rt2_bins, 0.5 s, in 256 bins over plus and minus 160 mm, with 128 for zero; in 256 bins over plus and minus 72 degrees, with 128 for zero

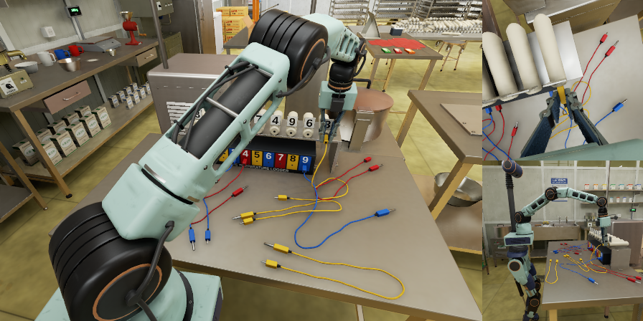R 623 -352 1030, 14 0 -99, -8 -100 -1, 14. Base. Camera -110 -182 1465, 79 13 -60, 14 -99 -3

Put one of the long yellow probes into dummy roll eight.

0 122 128 128 128 129 128 255 128 128 128
